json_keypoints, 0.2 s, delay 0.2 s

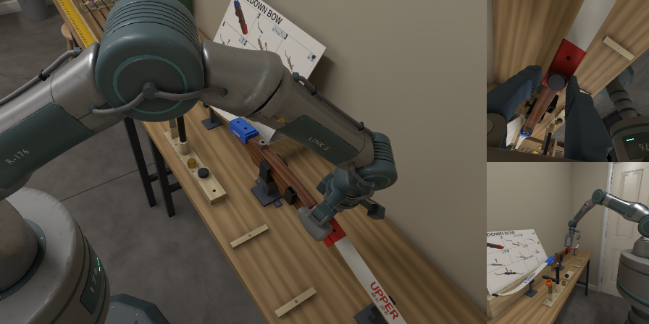R 671 -11 169, -6 20 -98, -86 -51 -5, 45. Base. Camera 389 -381 843, 17 63 -76, 97 -23 3
{"arm": {"points": [678.2, -35.6, 286.3, 698.7, 5.4, 170.8, 643.0, -27.9, 167.4]}, "base": [0.0, 0.0, 0.000]}

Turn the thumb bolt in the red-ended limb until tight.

{"arm": {"points": [689.0, -39.7, 284.8, 686.5, -4.9, 169.3, 674.9, -26.7, 165.6]}, "base": [0.3, -0.2, 0.000]}
